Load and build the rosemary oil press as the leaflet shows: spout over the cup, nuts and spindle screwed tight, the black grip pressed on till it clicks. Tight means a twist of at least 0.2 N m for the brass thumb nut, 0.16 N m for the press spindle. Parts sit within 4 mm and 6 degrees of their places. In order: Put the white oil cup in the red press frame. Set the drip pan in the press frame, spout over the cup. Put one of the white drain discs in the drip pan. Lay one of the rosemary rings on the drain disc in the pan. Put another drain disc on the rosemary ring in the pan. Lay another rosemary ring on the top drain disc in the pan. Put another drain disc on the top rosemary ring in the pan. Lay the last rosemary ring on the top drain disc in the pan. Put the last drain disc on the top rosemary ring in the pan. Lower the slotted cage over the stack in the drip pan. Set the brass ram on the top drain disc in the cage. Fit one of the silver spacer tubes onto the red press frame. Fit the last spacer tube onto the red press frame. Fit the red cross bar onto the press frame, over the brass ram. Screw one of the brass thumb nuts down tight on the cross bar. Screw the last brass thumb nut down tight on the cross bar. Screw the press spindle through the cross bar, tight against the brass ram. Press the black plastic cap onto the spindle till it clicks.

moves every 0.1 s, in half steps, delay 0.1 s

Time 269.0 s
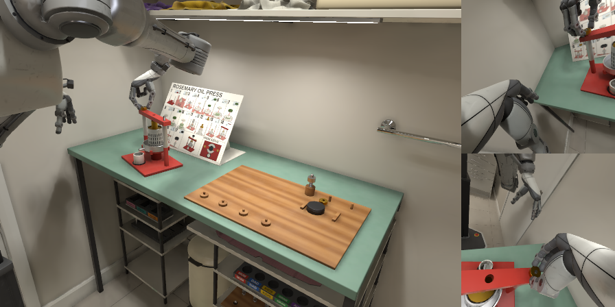C522 R415574552500600500400500500017t516534633i526568634m506567633r489544564e474518476 L357583508500600500516500401104t509510633i525388635m506387635r489387631e306587444

R498500496500552500500t502527489m500490496e543508475
R498500496500552500500t503529488i498485495m499488495r500501497
R498500496501552501500t503529488
R498500496501552501500t503529488
R498500496501552501500t503529488m500489496r500501499
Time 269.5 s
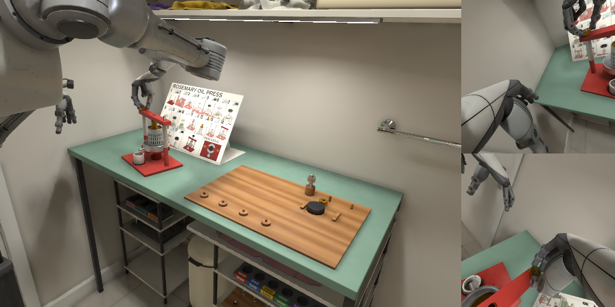C522 R415574552500600500411500546016t516534633i526568634m506567633r489546561e485520469 L357583508500600500516500401104t509510633i525388635m506387635r489387631e306587444

R497500497500552500500t503529488
R497500497500552500500t503529488
R497500497501548501500t503529488
R497500497503530500500t502529488m499488495
Rt503529488
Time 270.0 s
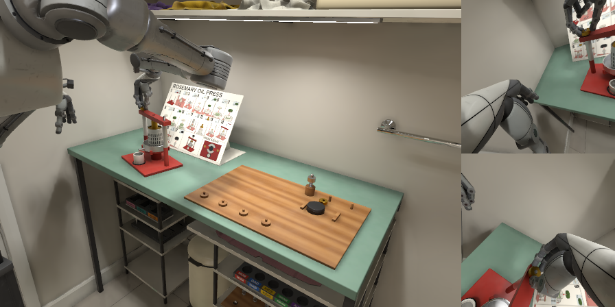C522 R415574552500600500437500577017t516534633i526568634m507567634r489547560e487526465 L358583508500600500516500401104t509510633i525388635m506387635r489387631e306587444

Rt502529488
Rt502529488
Rt502529488m500489495
R499500499500504500500t502529488
R499500499500512500500t502529488i497485495
R497500497499528499500t502529488
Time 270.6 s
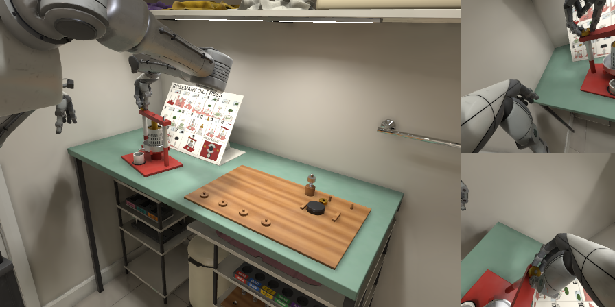C522 R415574552500600501440499580017t516534633i526568634m506566634r489547560e487527464 L358583508500600500516500401104t509510633i525388635m506387635r489387631e306587444

R497500497499544499500t502529488
R499500499500552500500t502529488
R499500499500552500500t502530488
R497500500501552499500t502529488
R497500500500554497500t502530488
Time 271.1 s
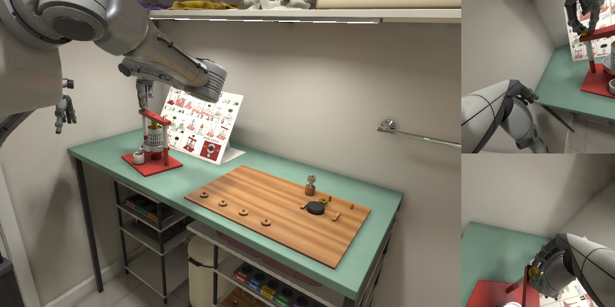C522 R415574552500600500480500598017t516534633i525568635m507566634r489547560e481535463 L357583508500600500516500401104t509510633i525388635m506387635r489387631e306587444

R497500500500554497500t502530488
R497500500501550499500t502530488
R499498499500496500500t502530488
Rt502531487
Rt502530488
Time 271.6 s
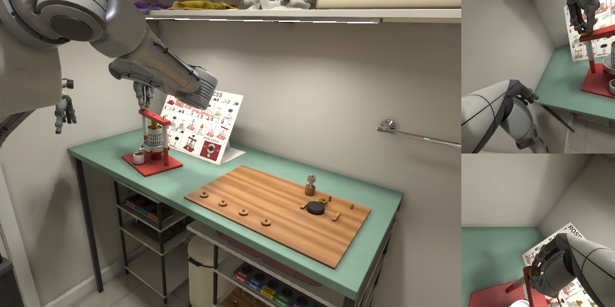C522 R415574552500600500497500600017t516534633i525568635m506566634r489547560e478538464 L358583508500600500516500401104t509510633i525388635m506387635r489387631e306587444

Rt502530488
Rt502530488
Rt502530488
R499500499500504500500t502530488
R497502500500508500500t502530488
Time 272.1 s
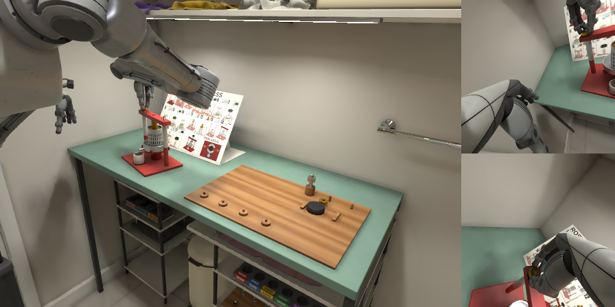C522 R415574552500600500498500600017t516534633i525568635m506566634r489547560e477538464 L358583508500600500516500401104t509510633i525388635m506387635r489387631e306587444

R497502500500522500500t502530488
R497500500500538500500t502530488m500490496
R497500500501534499500t502530488
Rt502531488
Rt502531487
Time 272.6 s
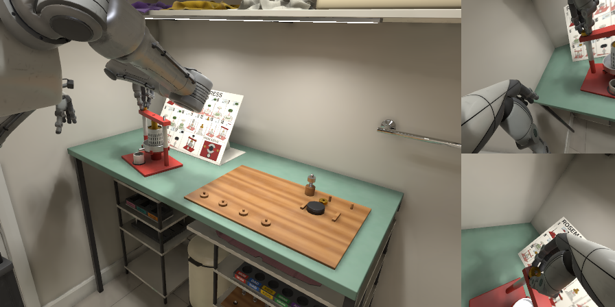C522 R415574552500600500518500598017t516533633i525567635m507567634r489547560e473540465 L357583508500600500516500401104t509510633i525388635m506387635r489387631e306587444

Rt502531487m499488495
R501498499500500500500t502531487
Rt502531487
Rt502531487
Rt502531487
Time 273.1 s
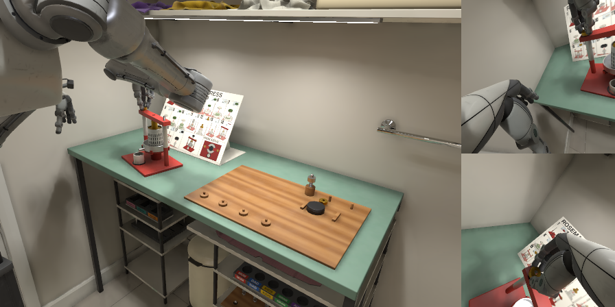C522 R415574552500600500518500598017t516533633i525567635m507567634r489547560e473541465 L357583508500600500516500401104t509510633i525388635m506387635r489387631e306587444

R500498497500500500500t502531487
Rt502531487
Rt502531487i498486495
Rt502531487
Rt502531487
Rt500518494i499492497m500493497
R499500501500498500500t500502500i500499500m500499500
R499500501500476500500t500499500i499501500m500501500
R499498499500436500500
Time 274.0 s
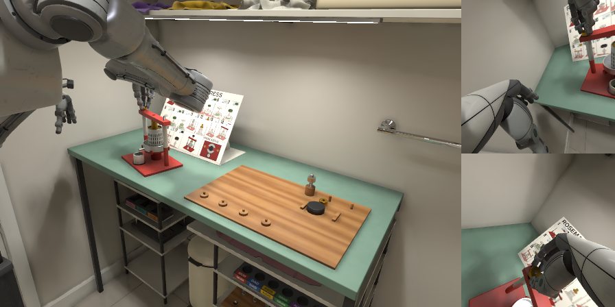C522 R415574552500600500517500599019t516532634i526567635m507567634r489547560e473540465 L357583508500600500516500401104t509510633i525388635m506387635r489387631e306587444

R500498497500404500500t500501499i500502500m500502500
R503496497499392501500t500500499
R504494498500390503500t500498500i500503500m500502500
R503496500500394503500t500498500i500501500
R500496500500410503500m500501500
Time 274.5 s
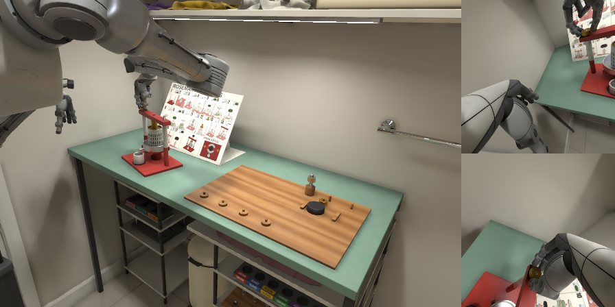C522 R415574552502600499440501580023t515530633i526570635m507570634r489547560e485528465 L358583508500600500516500401104t509510633i525388635m506387635r489387631e306587444

R499494499502450504500i500501500m500501500r500498504
R500496497500484503500r500498505
R501498496499498501500t500500501r500498507
Rm500501501r500499506
Ri500501501r500499505
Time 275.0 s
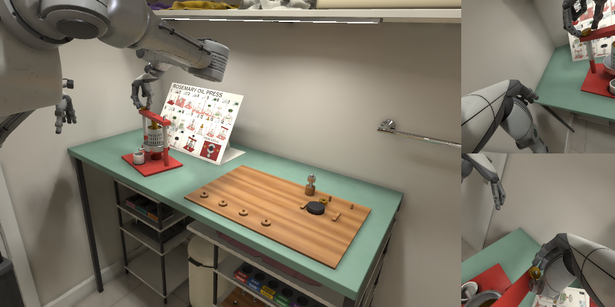C522 R415574552500600500413500549026t515529634i526572635m507572635r489544566e485520469 L357583508500600500516500401104t509510633i525388635m506387635r489387631e306587444

Rr500500503
Rr500500502
R500498500
Rr500500501
hold
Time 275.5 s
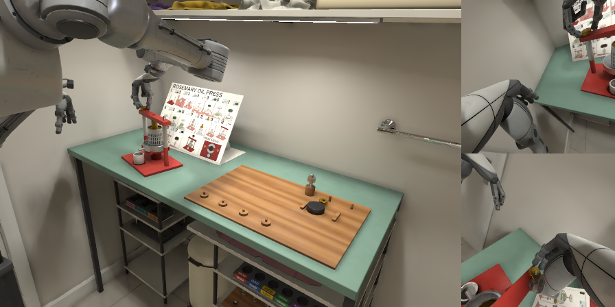C522 R415574552500600500413500549027t515529634i526573636m507572636r489544571e485520469 L357583508500600500516500401104t509510633i525388635m506387635r489387631e306587444

hold
R498500496500504500500t501503500i500496500m500497500
R498500496500510500500t501506500i500494500m500495500
R500500497500526500500i500494500m500495500
R500500497500542500500t500500499i500494500m500494500
R498500496500550500500i500499499m500494499
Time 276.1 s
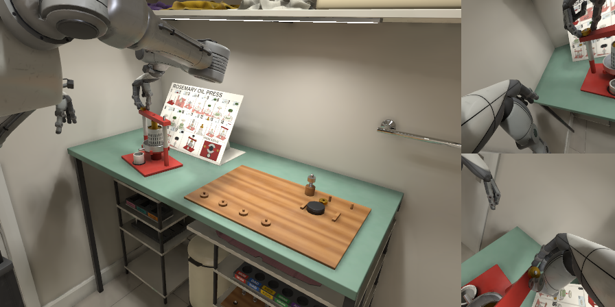C522 R415574553500600500418500557021t515531635i526568636m507568636r489544571e486521468 L357583508500600500516500401104t509510633i525388635m506387635r489387631e306587444

R498500496500554500500m500494499
R500500497501552499500t501509498i499494498m500497498
R500500497501552499500t502523494i498488497m500492496r500500498
R498500496501552499500t504534488i497483495m499486493r500500497
R498498496501552499500t504536486i497483494m499484492r500500497
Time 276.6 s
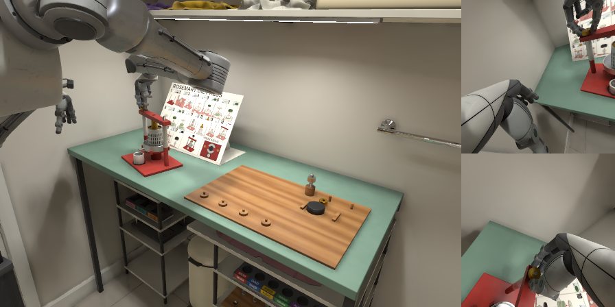C522 R415574553500600499453501588019t515530634i526565635m507566635r489544571e485529464 L357583508500600500516500401104t509510633i525388635m506387635r489387631e306587444

R499500499500552500500t504534487r500500497
R499500499500552500500t504534487m499483492r500500497
R500500497501554499500t504534486r500500497
R501498499501550499500t504534486r500501497
R501498499500532497500t504534486r500501497
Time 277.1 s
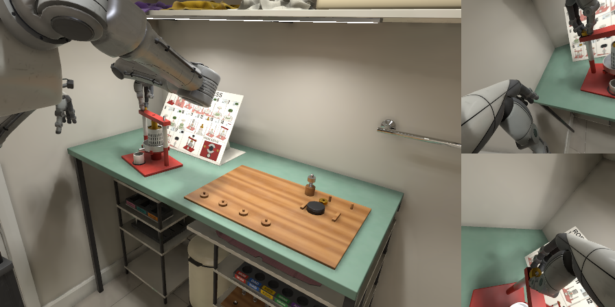C522 R414574552499600500503500600016t515532634i527562635m507566636r489544565e475538465 L357583508500600500516500401104t509510633i525388635m506387635r489387631e306587444

Rt504534486i496486494r500501497
R501498499500504500500t504534486r500501497
Rt504534486e500496503
Rt504534486r500501498
Rt504534486r500501499
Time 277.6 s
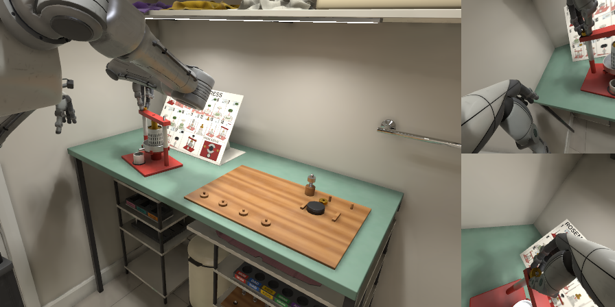C522 R414574552500600500511500599016t515532634i526562635m507566636r489546561e474538465 L357583508500600500516500401104t509510633i525388635m506387635r489387631e306587444

Rt503526491i497490496m499487494
R501500499500506500500t501509498i499496499m500495498r500500501
R501500499500510500500t500499500i500501500m500501500r500499501
hold
Ri500501500
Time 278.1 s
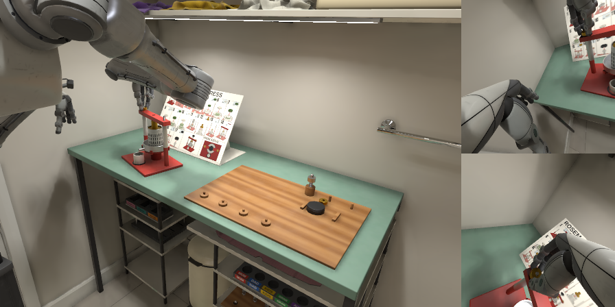C522 R414574553500600500515500599020t515529635i527563635m507568636r489546561e474539466 L357583508500600500516500401104t509510633i525388635m506387635r489387631e306587444

Rt500500499i500501500m500501500
R501498496t500499500i500503500m500503500
Rt499496500i500509500m500507500r500499503
Ri500510500m500505500r500499506
Rt500499500i499507500r500499506
Rt500502500i499502500r500499506
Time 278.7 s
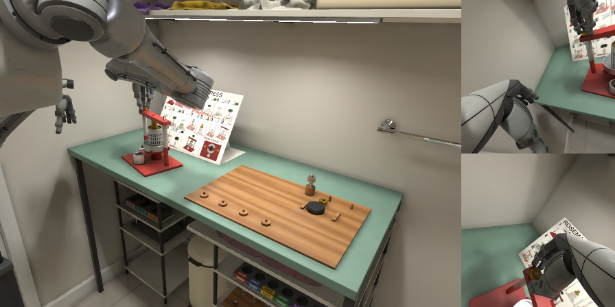C522 R415574553500600500516500599031t514525634i527572635m507573636r489544564e473539466 L357583508500600500516500401104t509510633i525388635m506387635r489387631e306587444

Ri499499500r500499504
R504490496500502500500t500499500i500502500m500503500r500499503
R511470491500504500500t499496500i500504500m500505500r500500502
R529456481500508500500
R556460464500516500500t500498500
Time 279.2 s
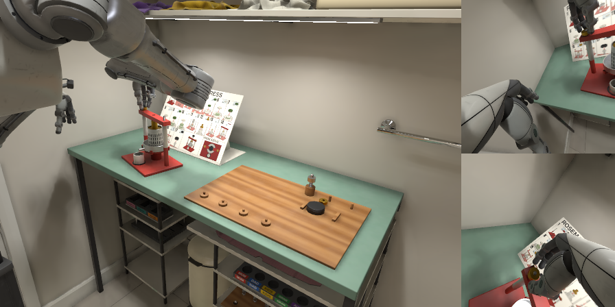C522 R416571552500600500518500598036t514524634i526577635m507577636r489543571e476538465 L357583508500600500516500401104t509510633i525388635m506387635r489387631e306587444

R581474450500524500500e553500465
R595490443499528499500e557506454
R596504442499528499500e555514447
R595516443499528499500e551520441
R595520443499530499500e548520438
